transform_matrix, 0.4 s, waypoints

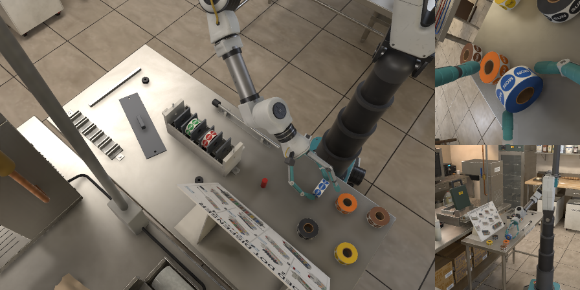R 360 -27 45, 17 79 -59, -11 -58 -80, 78, tips 0 -46 200, 39 23 199, -39 23 199. Base. Camera 855 -137 998, -43 -22 -88, -48 87 1
matrix: 0.979 -0.115 0.166 0.360 -0.202 -0.582 0.787 -0.027 0.006 -0.805 -0.594 0.045; gripper: 0.078; thumb: 0.000 -0.046 0.200; index: 0.039 0.023 0.199; middle: -0.039 0.023 0.199
base: 0.000 0.000 0.000

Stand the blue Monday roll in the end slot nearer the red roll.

matrix: 0.980 -0.124 0.157 0.362 -0.200 -0.629 0.751 -0.028 0.006 -0.768 -0.641 0.047; gripper: 0.079; middle: -0.040 0.022 0.199
